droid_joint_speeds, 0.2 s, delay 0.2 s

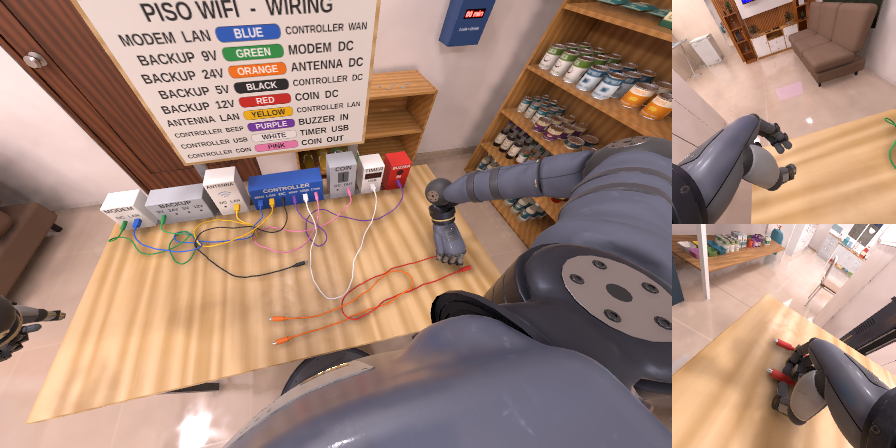R joints 82 77 -125 97 -85 83 34, 260 -489 -5, -3 -17 -99, -98 21 0, 4, tips 18 33 106, 19 59 107, 6 43 75, -10 40 66, -21 39 60. L joints 91 81 -106 130 -139 94 -36, 444 420 174, 35 -4 -93, -11 -99 0, 22, tips 14 -28 124, 23 -65 125, 7 -66 125, -10 -40 66, -22 -39 59. Torso joints 720. Base. Head -26 54. Camera 115 -31 621, 52 -26 -81, -44 -90 0

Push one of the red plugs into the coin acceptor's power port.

[0.00, 0.00, 0.00, 0.00, 0.00, 0.00, 0.00, 1.00, 0.005, -0.002, -0.009, 0.000, -0.003, -0.006, 0.000, -0.003, -0.005, 0.000, 0.003, -0.006, 0.000, 0.000, 0.000, 0.00, 0.00, 0.00, 0.00, 0.00, 0.00, 0.00, 0.77, 0.000, 0.000, 0.000, 0.000, 0.000, 0.000, 0.000, 0.000, 0.000, 0.000, 0.000, 0.000, 0.000, 0.000, 0.000, 0.000, 0.000, 0.000, 0.00, 0.00, 0.00]
